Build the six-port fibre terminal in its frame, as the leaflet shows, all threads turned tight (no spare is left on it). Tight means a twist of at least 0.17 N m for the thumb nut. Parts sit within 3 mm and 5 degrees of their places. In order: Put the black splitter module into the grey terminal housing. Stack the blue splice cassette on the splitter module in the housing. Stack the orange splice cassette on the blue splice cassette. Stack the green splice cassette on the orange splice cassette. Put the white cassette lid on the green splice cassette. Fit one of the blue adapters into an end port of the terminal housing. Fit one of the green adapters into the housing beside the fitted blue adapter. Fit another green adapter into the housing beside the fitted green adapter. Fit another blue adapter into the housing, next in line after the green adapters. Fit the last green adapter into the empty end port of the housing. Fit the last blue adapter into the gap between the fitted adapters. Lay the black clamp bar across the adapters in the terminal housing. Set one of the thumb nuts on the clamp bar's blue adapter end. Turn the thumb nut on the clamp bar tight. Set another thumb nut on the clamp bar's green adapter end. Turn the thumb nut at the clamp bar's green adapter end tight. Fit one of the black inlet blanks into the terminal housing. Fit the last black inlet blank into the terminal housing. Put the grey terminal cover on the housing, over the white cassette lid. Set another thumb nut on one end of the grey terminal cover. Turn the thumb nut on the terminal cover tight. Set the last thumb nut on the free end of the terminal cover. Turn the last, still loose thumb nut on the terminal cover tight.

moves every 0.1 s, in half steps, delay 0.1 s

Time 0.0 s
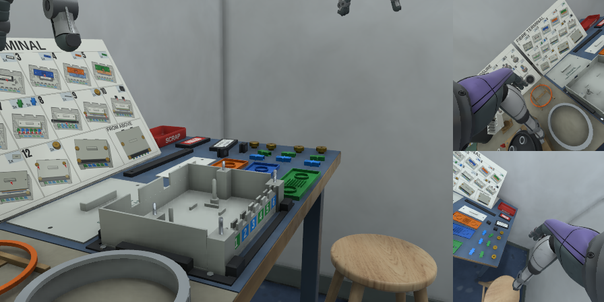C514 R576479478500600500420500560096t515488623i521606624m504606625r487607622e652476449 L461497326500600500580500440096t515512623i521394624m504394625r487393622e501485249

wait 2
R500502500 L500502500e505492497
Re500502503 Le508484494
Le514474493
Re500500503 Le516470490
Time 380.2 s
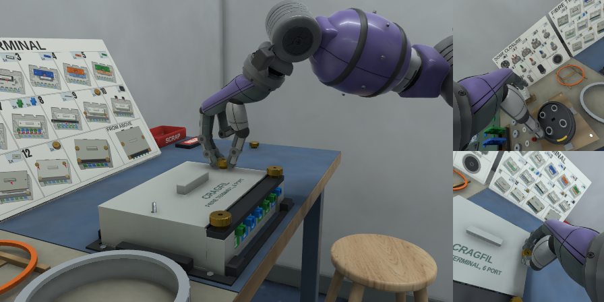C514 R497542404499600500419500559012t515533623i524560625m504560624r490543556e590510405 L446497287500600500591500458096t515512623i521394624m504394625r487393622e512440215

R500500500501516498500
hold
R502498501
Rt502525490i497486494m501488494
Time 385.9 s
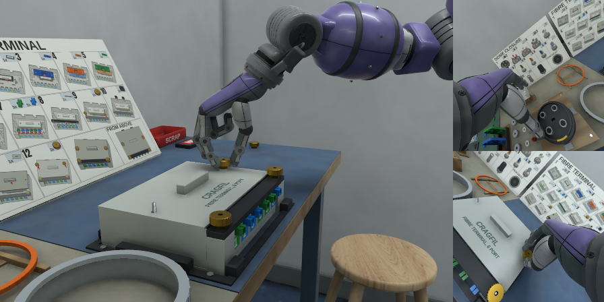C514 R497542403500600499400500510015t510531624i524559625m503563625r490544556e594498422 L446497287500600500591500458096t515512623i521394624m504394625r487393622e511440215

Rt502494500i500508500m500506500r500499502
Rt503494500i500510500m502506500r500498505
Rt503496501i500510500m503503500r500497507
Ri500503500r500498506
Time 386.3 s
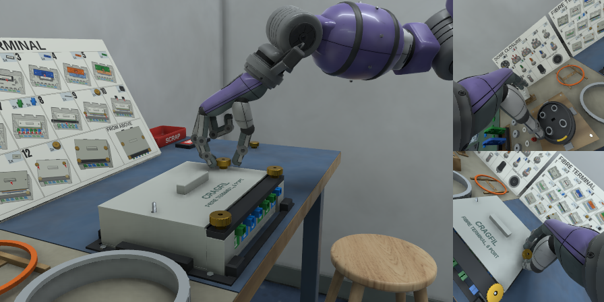C514 R497542403500600499400500510027t512526624i524567625m503569625r490542558e594498422 L446497287500600500591500458096t515512623i521394624m504394625r487393622e511440215

Rt502500501i500499500r500499504
Rt501500500r500500503
hold
hold
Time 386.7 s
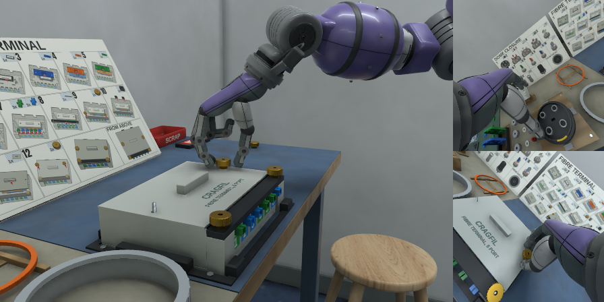C514 R497542403500600499400500510030t514524625i524569625m506569625r490540566e594498422 L446497287500600500591500458096t515512623i521394624m504394625r487393622e511440215

hold
R500480500
R501462506m501500500
R506454536500510500500
R515462570500520500500
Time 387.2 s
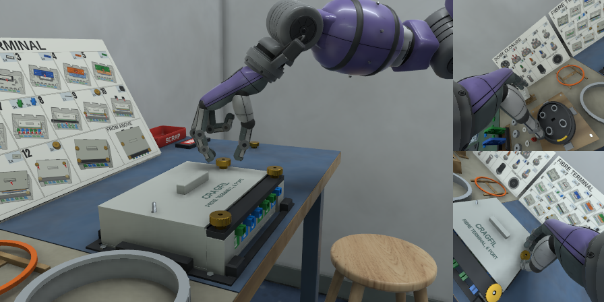C514 R498538404500600499400500510030t514524624i524569625m506569625r490540566e594497423 L446497287500600500591500458096t515512623i521394624m504394625r487393622e511440215

R519480596500526500500
R522500603500528500500
R522512609500532500500
R524516610501532498500
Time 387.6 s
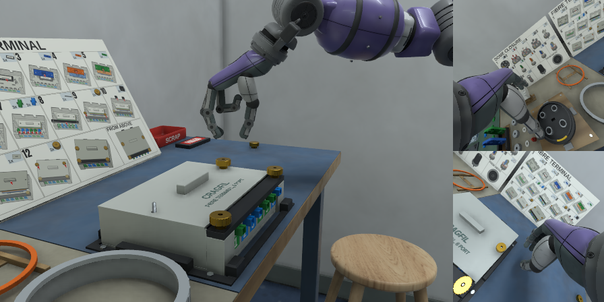C514 R501534420500600499403500526030t514524624i524569625m507569625r490540566e599492427 L446497287500600500591500458096t515512623i521394624m504394625r487393622e512440215

R523518607501530498500
R523518607501530498500
R522516609502532501500
R522518609502532501500
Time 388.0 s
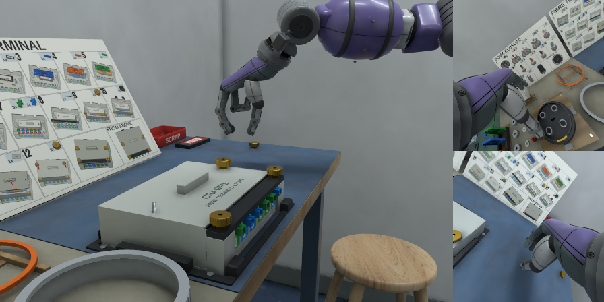C514 R505537443500600499411501546030t514524624i524569625m507569625r490540566e602489430 L446497287500600500591500458096t515512623i521394624m504394625r487393622e512440215

R522518606500530500500
R522516606501530498500
R522516609503532500500
R523520607503532500500
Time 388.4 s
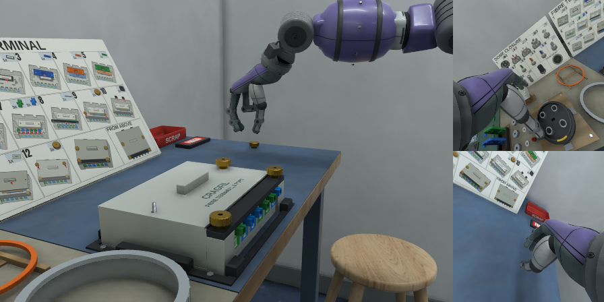C514 R510541465500600499423501564030t514524624i524569625m507569625r490540566e601488431 L446497287500600500591500458096t515512623i521394624m504394625r487393622e512440215

R523524601500530500500
R521528597501528498500
R512532567503520500500
R506536536503512500500
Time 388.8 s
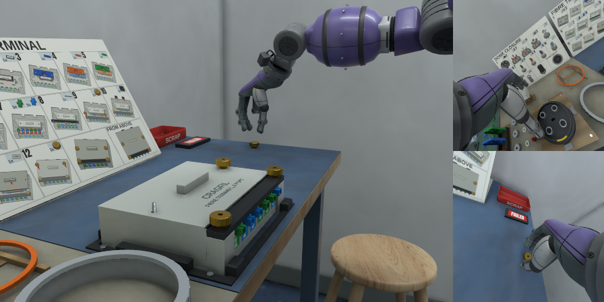C514 R515546486500600499439501579030t514524624i524569625m507569625r490540566e595488431 L446497287500600500591500458096t515512623i521394624m504394625r487393622e512440215

R501526511
hold
hold
hold
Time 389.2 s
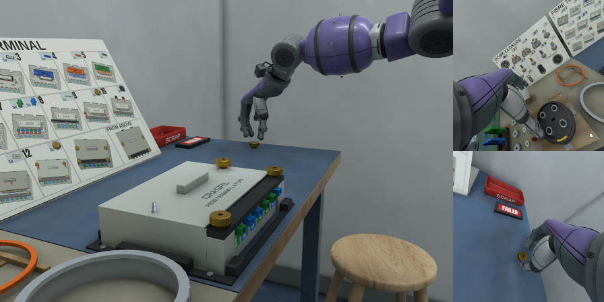C514 R515551491500600500443500582030t514524624i524569625m507569625r490540566e591489431 L446497287500600500591500458096t515512623i521394624m504394625r487393622e511440215

hold
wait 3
R500504500
R503508500
R501510498
